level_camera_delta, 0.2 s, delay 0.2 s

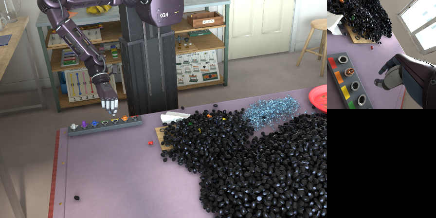R -238 646 1142, -8 99 -11, 57 -4 -82, 7, tips 13 26 104, 13 53 105, 6 37 61, -8 34 55, -18 33 49. Base. Camera 733, -3 49 87, 100 7 0

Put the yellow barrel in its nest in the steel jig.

R557501485495465501501t500499500i500500501m500500501r500500501l500500501 B500500500
